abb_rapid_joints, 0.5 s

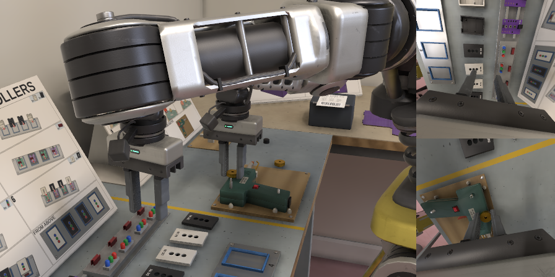R joints 50 13 -73 102 -127 102 156, 350 4 53, 0 0 -100, 97 23 0, 23. L joints 92 73 -110 127 79 -75 150, 329 286 101, 0 0 -100, 100 10 0, 41. Torso joints 420. Base. Camera -163 810 495, 54 -76 -36, -82 -58 -1
T_ROB_R: MoveAbsJ [50.4,13.1,-72.9,102.2,-126.9,102.5,155.7], vmax, fine, tool0;
T_ROB_R: g_MoveTo 23.1;
T_ROB_L: MoveAbsJ [91.5,73.1,-110.3,126.6,79.0,-74.8,150.4], vmax, fine, tool0;
T_ROB_L: g_MoveTo 41.0;
Set_torso [420.0];
Set_base [0.0,0.0,0.0];

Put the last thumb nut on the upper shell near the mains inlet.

T_ROB_R: MoveAbsJ [50.4,13.1,-72.9,102.2,-127.0,102.5,156.0], vmax, fine, tool0;
T_ROB_R: g_MoveTo 38.0;
Set_base [-0.2,0.0,0.0];
